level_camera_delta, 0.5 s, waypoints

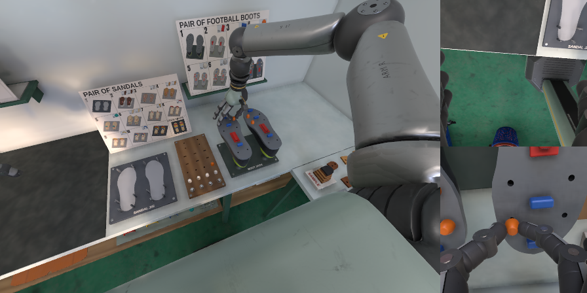R 62 503 546, -4 100 -1, -93 -4 -36, 10, tips 0 -16 145, 23 79 144, 0 12 147, -23 82 144. L -538 327 145, 0 100 0, 93 0 36, 126, tips 0 76 145, 23 -74 147, 0 -74 147, -23 -74 147. Base. Head -21 53. Camera 660, 0 80 60, 100 0 0

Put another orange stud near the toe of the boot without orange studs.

R500510500500500500490t500509497i500501500m500486494r500500500 L500500500500500500500 B500500500
